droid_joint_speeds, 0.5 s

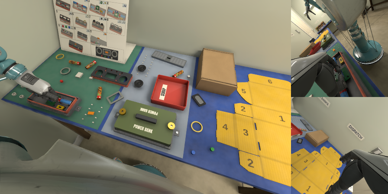R joints -8 75 76 125 95 -112 22, 314 -453 313, 0 0 -100, 100 0 0, 96, tips 15 -12 123, 21 106 124, 4 106 125. L joints 109 102 -118 95 124 -77 -102, 295 493 21, -2 0 -100, -7 100 1, 3, tips 18 -33 106, 19 -58 108, 6 -45 63. Torso joints 251. Base. Head 18 57. Camera 158 22 470, 52 17 -84, 31 -95 0

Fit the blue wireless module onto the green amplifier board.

[0.00, 0.01, 0.00, 0.00, 0.00, 0.00, 0.01, 0.00, 0.000, 0.000, 0.000, 0.000, 0.000, 0.000, 0.000, 0.000, 0.000, -0.02, -0.03, -0.03, -0.01, 0.00, 0.04, -0.03, 1.00, 0.000, 0.000, 0.000, 0.000, 0.000, 0.000, 0.000, 0.000, 0.000, 0.000, 0.000, 0.000, 0.000, 0.00, 0.00]
